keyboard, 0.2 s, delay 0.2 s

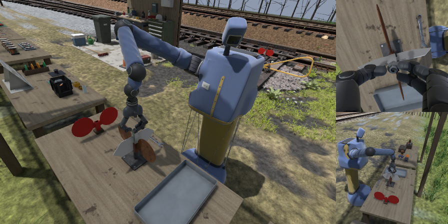R -159 686 799, 0 100 0, 89 0 47, 22, tips 0 -23 158, 15 21 160, -15 22 160. Base. Camera 945, 4 56 83, 100 -6 0

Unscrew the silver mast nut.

> d1 w1 e21 x1
